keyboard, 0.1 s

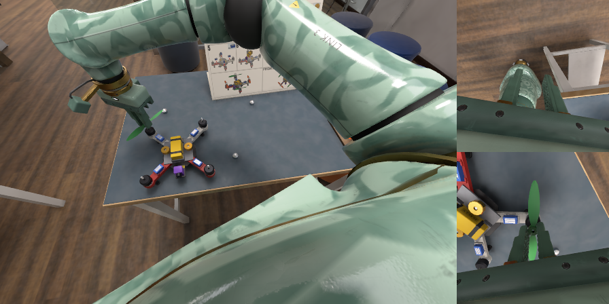R -247 345 298, 0 100 0, -95 0 33, 14. L -490 313 -10, 0 100 0, 23 0 97, 33. Base. Head -29 60. Camera 435, 0 87 50, 100 0 0

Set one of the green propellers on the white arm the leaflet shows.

R> a1 f2 x7
